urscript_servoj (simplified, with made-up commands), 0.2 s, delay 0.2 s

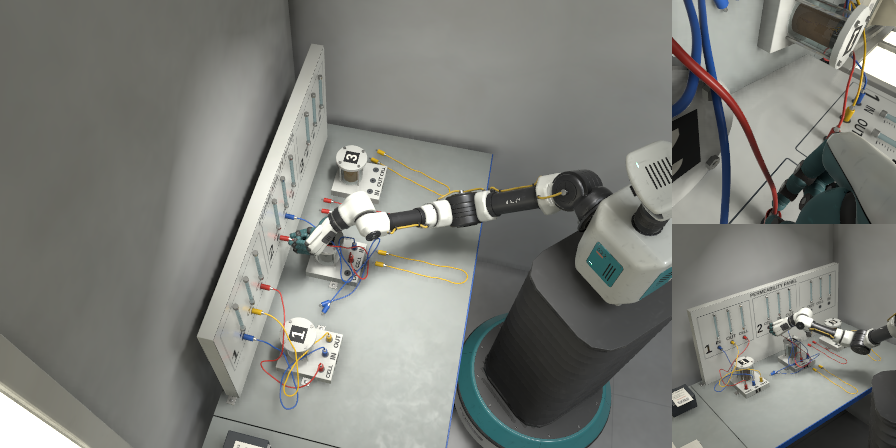R joints 33 36 77 30 -47 -88, 643 -566 187, 59 -72 -37, 66 69 -29, 0, tips 15 36 124, 16 56 125, 6 44 74, -10 40 66, -21 39 60. Torso joints 312. Base. Camera 1001 314 1762, -26 -46 -85, -86 51 -1
servoj([0.5819, 0.6350, 1.3487, 0.5248, -0.8197, -1.5298])
rq_move(255)
set_thumb([0.015, 0.036, 0.124])
set_index([0.016, 0.056, 0.125])
set_middle([0.006, 0.044, 0.074])
set_ring([-0.010, 0.040, 0.066])
set_little([-0.021, 0.039, 0.060])
set_torso([0.312])
set_base([0.000, 0.000, 0.0000])

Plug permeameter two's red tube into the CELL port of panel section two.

servoj([0.6140, 0.6272, 1.3099, 0.5323, -0.8174, -1.5580])
set_thumb([0.016, 0.043, 0.122])
set_index([0.017, 0.048, 0.122])
set_middle([0.006, 0.044, 0.069])
set_ring([-0.010, 0.040, 0.061])
set_little([-0.021, 0.039, 0.057])
set_base([0.000, 0.000, -0.0002])
